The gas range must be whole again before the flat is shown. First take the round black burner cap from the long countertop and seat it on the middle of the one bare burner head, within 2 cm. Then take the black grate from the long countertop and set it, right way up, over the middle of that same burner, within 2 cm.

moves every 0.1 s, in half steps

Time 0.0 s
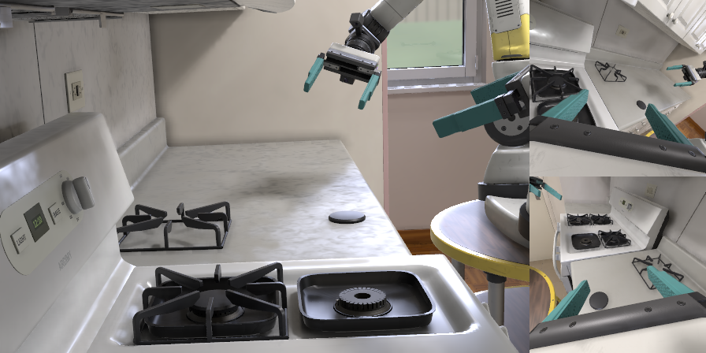C512 R535537638462548421409468525110e626456657 L566531505433535565561477575110e629458531

R502500501 L502498501
R503508497503502497500
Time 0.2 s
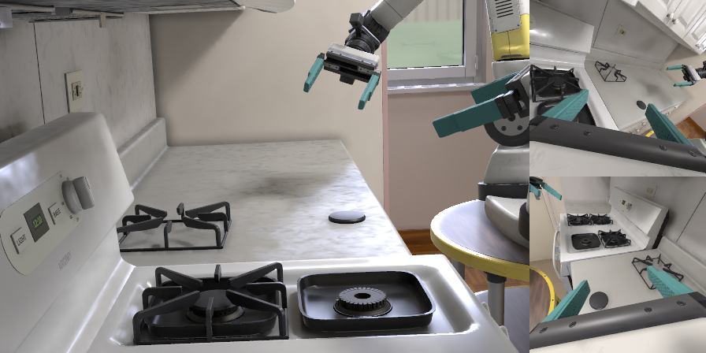C512 R535537638462548421409468525110e626456657 L566531505433535565561476576110e629458531

R503524490507508492500
R503538484511512487500
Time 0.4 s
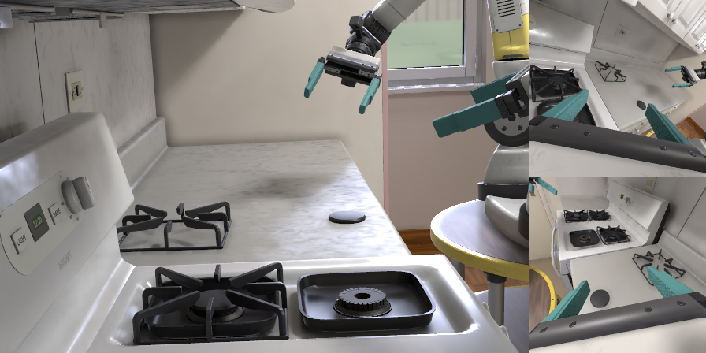C512 R535540636461552424408471528110e627455656 L566531505433535565561476575110e629458531

R504550480512516481500
R505558478515520478500
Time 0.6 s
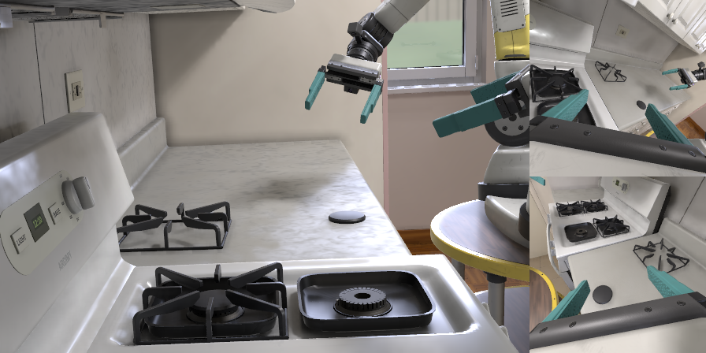C512 R535546634461559429408477532110e628455655 L566531505433535565561476575110e629458531

R505560478518520476500
R507558479517518478500
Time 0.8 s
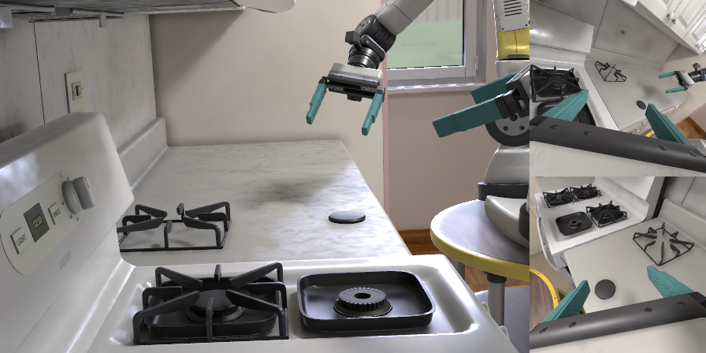C512 R535552632461565435409482537110e629455654 L566531505433535565561476575110e629458531

R507558477515518478500
R505560478515520478500
